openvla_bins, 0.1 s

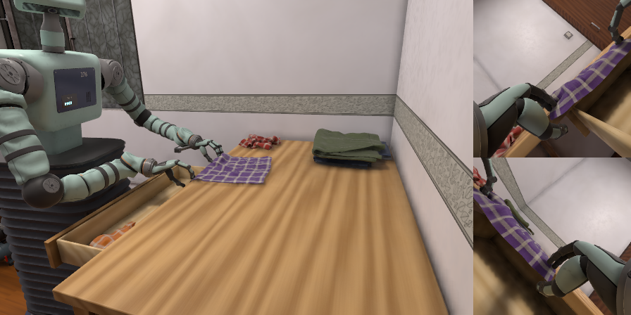R -168 77 1019, 72 69 12, 68 -65 -33, 36, tips 13 15 104, 18 64 106, 3 64 105. L -85 4 1226, 56 81 -19, -58 54 60, 36, tips 13 -15 104, 18 -64 105, 3 -64 105. Base. Camera 1160, -4 -95 -31

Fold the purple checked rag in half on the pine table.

129 129 128 128 128 128 125 128 128 128 128 128 128 128 128 128 128 129 128 128 128 128 123 128 128 128 128 128 128 128 128 128 128 128 128
